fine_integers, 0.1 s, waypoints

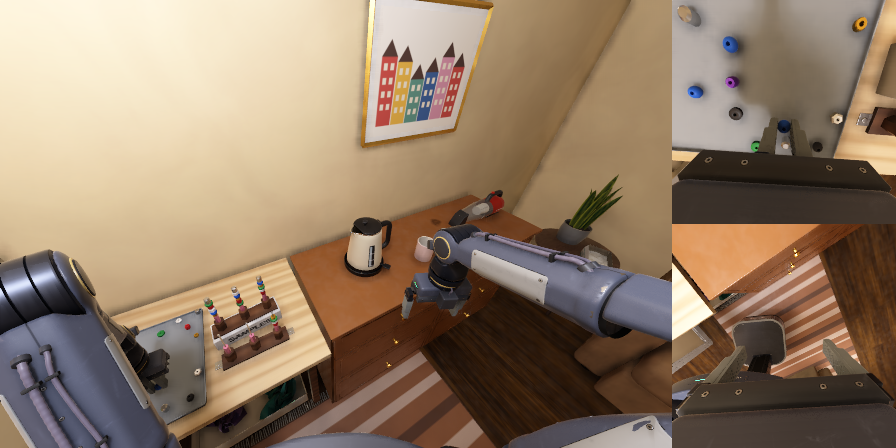R 365 -253 1063, 0 -1 -100, 0 -100 1, 110. L 314 470 848, 0 0 -100, 41 -91 0, 18. Base. Camera 60 -3 1568, 80 -4 -60, -5 -100 0
36453,-25254,106300,31356,-45,55,11000,31386,47024,84804,-30675,-6631,-21,1755,0,0,0

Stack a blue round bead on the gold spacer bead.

36443,-25346,106285,31366,-44,77,11000,35221,43815,92804,-30780,-6515,24,33,38,-44,-8
